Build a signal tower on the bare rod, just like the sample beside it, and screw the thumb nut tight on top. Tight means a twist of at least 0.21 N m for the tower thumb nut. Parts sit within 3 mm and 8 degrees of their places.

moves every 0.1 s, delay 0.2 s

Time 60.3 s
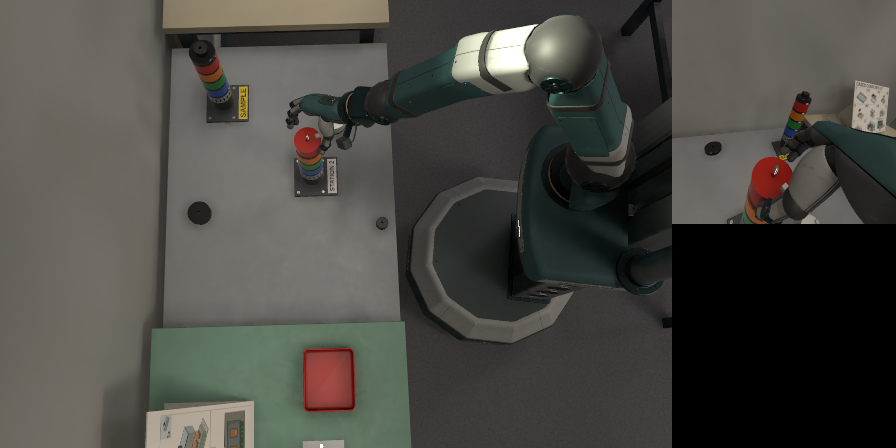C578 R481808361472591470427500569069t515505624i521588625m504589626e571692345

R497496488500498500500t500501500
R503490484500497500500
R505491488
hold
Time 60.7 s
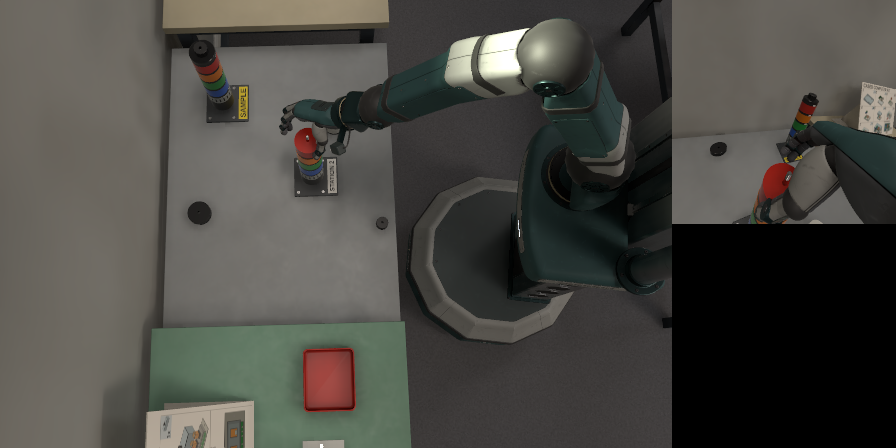C578 R478809358473591470426500567069t515504624i521588625m504589626e570692344

hold
hold
hold
hold
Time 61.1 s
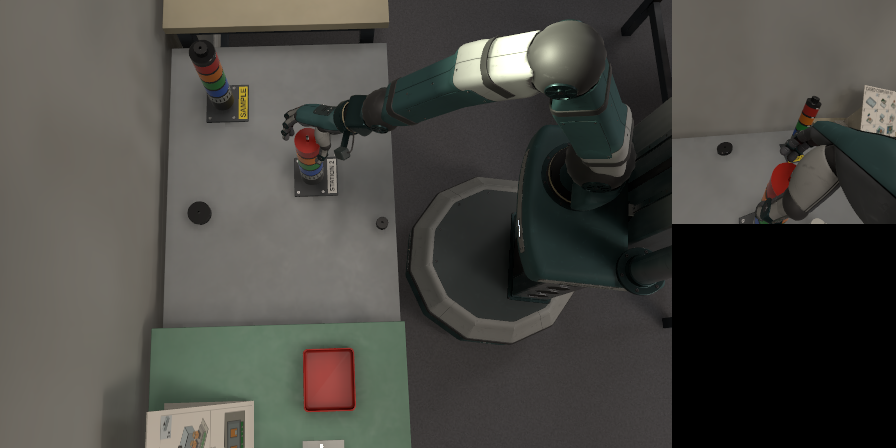C578 R480806354473591469424500565069t515505624i521588625m504589626e572691343

hold
R500500499
R500500499500500500500
hold
hold
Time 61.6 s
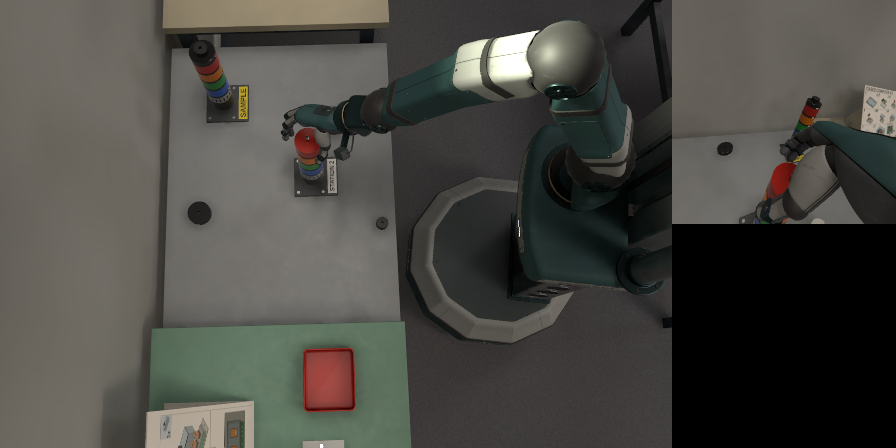C578 R480806354473591469424500565069t515505624i521588625m504589626e572691342

R498503509500502500500
R496506517500503500500
R501505518500504500500
R508503514500503500500
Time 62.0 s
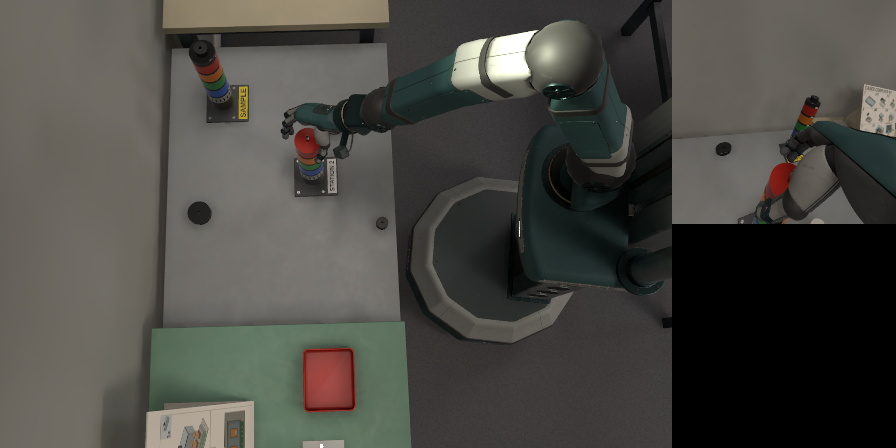C578 R479807356473591469425500566069t515505624i521588625m504589626e571691343

R512500514500503500500
R510500517500504500500
R506500518500504500500
R502500518500504500500t500502500
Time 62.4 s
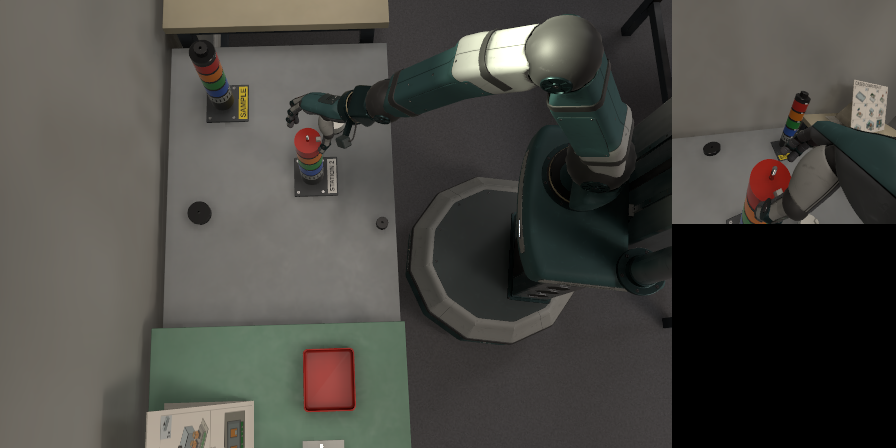C578 R482808362471591471429500570070t515504624i521588625m504589626e571692345

R498500518500503500500
R495500517500503500500t500503500
R493501514
R493502510500501500500t501504500
